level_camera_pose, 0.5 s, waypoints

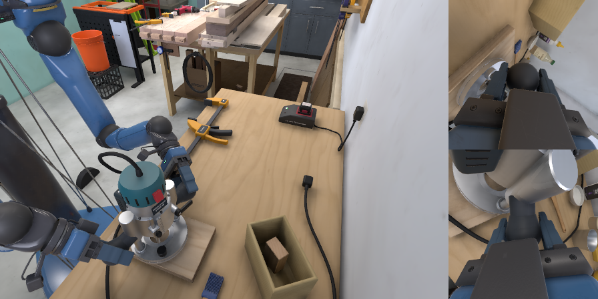R -231 551 259, 71 70 7, 64 -59 -50, 54. L -98 540 428, 44 38 -81, 45 -88 -17, 53. Camera 644, 0 66 75, 100 0 0
R442638315571570507564441450054 L476635357544538419545412483053

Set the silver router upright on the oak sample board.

R442637315571570507564441450086 L475634357544538419545412483086
